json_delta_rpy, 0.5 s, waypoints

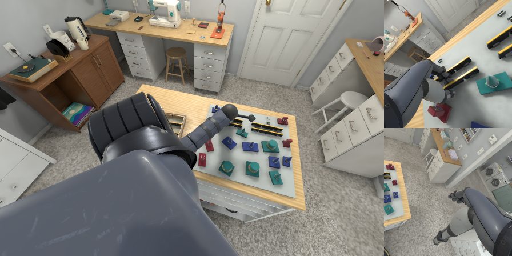R 496 -114 1337, 0 0 -100, 100 0 0, 96, tips 15 -12 123, 21 106 124, 4 106 125, -13 107 122, -28 104 102. L 512 435 891, 0 -1 -100, -70 -72 1, 13, tips 15 -32 124, 23 -60 125, 7 -61 125, -10 -40 66, -21 -39 59. Base. Head 62 54. Camera 85 64 1574, 28 51 -81, 88 -47 0

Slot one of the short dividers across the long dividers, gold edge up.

{"left": {"position": {"x": 2.1, "y": 2.1, "z": 2.1}, "rotation": {"roll": 0.5, "pitch": -0.3, "yaw": -0.5}, "grip": 0.15, "thumb": {"thumb_x": 0.0, "thumb_y": 0.8, "thumb_z": 1.3}, "index": {"index_x": 0.0, "index_y": 0.1, "index_z": 0.0}, "middle": {"middle_x": 0.0, "middle_y": -0.1, "middle_z": 0.0}, "ring": {"ring_x": -0.1, "ring_y": 0.1, "ring_z": 0.0}, "little": {"little_x": 0.7, "little_y": -0.1, "little_z": -0.7}}, "head": {"pan": -0.1, "tilt": 0.0}}
